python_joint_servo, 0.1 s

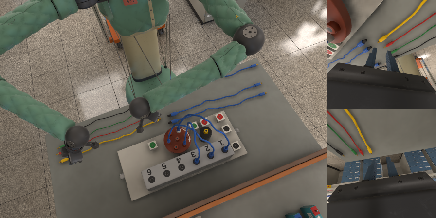R joints 105 65 -124 109 -116 90 -48, 711 -555 986, 4 -53 -85, 100 8 0, 27. L joints 89 11 -103 98 -84 91 35, 641 -133 963, -18 23 -96, -79 -62 0, 27. Torso joints 755. Base. Camera 1082 -183 1952, -42 10 -90, 35 93 -6
right.servo_j([1.840, 1.143, -2.169, 1.904, -2.027, 1.564, -0.835])
right.gripper.move(0.027)
left.servo_j([1.546, 0.188, -1.797, 1.705, -1.470, 1.583, 0.602])
left.gripper.move(0.027)
torso.move(0.755)
base.move(0.000, 0.000, 0.000)

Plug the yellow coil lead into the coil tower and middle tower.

right.servo_j([1.802, 1.170, -2.155, 1.920, -2.099, 1.590, -0.829])
left.servo_j([1.549, 0.139, -1.828, 1.661, -1.443, 1.664, 0.486])
torso.move(0.757)
